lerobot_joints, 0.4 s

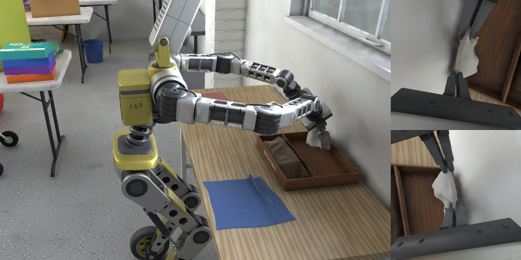R joints 86 28 -94 68 -96 40 -53, 666 -94 142, 55 39 -74, 81 -2 59, 4. L joints 84 11 -89 59 68 -51 -42, 668 0 143, 56 -28 -78, -81 2 -59, 5. Torso joints 322. Base. Camera -98 -1363 866, 17 87 -47, 98 -19 0
{"right_j1.pos": 85.7, "right_j2.pos": 28.2, "right_j3.pos": -94.4, "right_j4.pos": 68.4, "right_j5.pos": -96.5, "right_j6.pos": 40.5, "right_j7.pos": -53.2, "right_grip.pos": 4, "left_j1.pos": 83.7, "left_j2.pos": 10.8, "left_j3.pos": -88.6, "left_j4.pos": 58.7, "left_j5.pos": 67.5, "left_j6.pos": -51.4, "left_j7.pos": -42.0, "left_grip.pos": 4, "t1.pos": 321.8, "forward.pos": 0.0, "left.pos": 0.0, "turn_left.pos": 0.0}

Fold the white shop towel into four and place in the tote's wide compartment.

{"right_j1.pos": 84.2, "right_j2.pos": 25.0, "right_j3.pos": -94.1, "right_j4.pos": 62.5, "right_j5.pos": -97.4, "right_j6.pos": 37.6, "right_j7.pos": -55.7, "right_grip.pos": 0, "left_j1.pos": 82.6, "left_j2.pos": 7.8, "left_j3.pos": -88.9, "left_j4.pos": 52.1, "left_j5.pos": 65.9, "left_j6.pos": -48.3, "left_j7.pos": -44.7, "left_grip.pos": 6, "t1.pos": 321.9, "forward.pos": 0.0, "left.pos": 0.0, "turn_left.pos": 0.0}
